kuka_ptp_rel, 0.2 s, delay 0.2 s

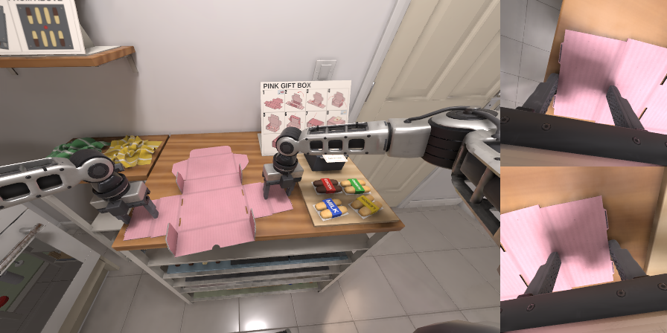R joints 86 39 -106 94 87 -70 54, 460 -167 14, 0 5 -100, 3 -100 -5, 70. L joints 83 55 -102 98 86 -71 46, 446 262 15, 0 -6 -100, 3 -100 6, 70. Torso joints 442. Base. Head -10 42. Camera 122 -14 462, 73 -13 -67, -17 -98 0

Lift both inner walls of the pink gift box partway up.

R: PTP_REL {A1 0.20, A2 1.78, A3 1.58, A4 0.64, A5 2.19, A6 0.32, A7 -1.74}
R: GRIP(69.6)
L: PTP_REL {A1 0.27, A2 1.71, A3 1.45, A4 0.41, A5 2.50, A6 0.27, A7 -2.18}
L: GRIP(69.6)
